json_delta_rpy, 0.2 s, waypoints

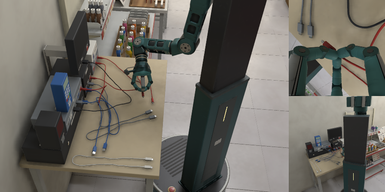R 186 230 49, -36 20 -91, 79 -45 -41, 0, tips 0 -7 134, 8 4 138, -8 4 138. Base. Camera -850 950 1220, 59 -42 -69, -57 -82 1

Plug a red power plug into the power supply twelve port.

{"arm": {"position": {"x": 36.1, "y": -1.3, "z": 22.7}, "rotation": {"roll": -0.6, "pitch": -2.4, "yaw": -13.5}, "grip": 0.06, "thumb": {"thumb_x": 0.0, "thumb_y": 10.0, "thumb_z": -9.0}, "index": {"index_x": -23.0, "index_y": -13.0, "index_z": -23.0}, "middle": {"middle_x": 23.0, "middle_y": -13.0, "middle_z": -23.0}}, "base": {"forward": 0.1, "left": 0.0, "turn_left": 0.0}}
